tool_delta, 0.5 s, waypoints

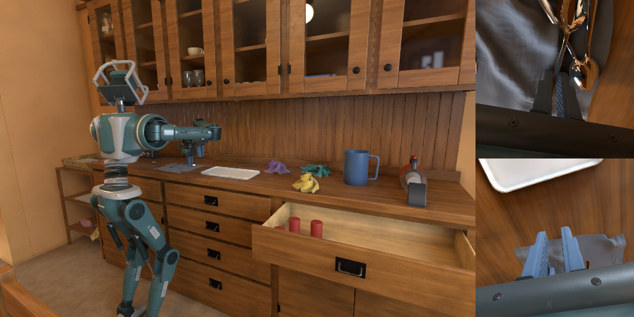R -255 309 1699, 0 100 0, -53 0 -85, 18. L -351 399 1817, 0 100 0, 58 0 82, 8. Base. Camera 599, -1 20 98, 100 3 0

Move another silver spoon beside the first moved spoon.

L500495496500500500497 B500500500
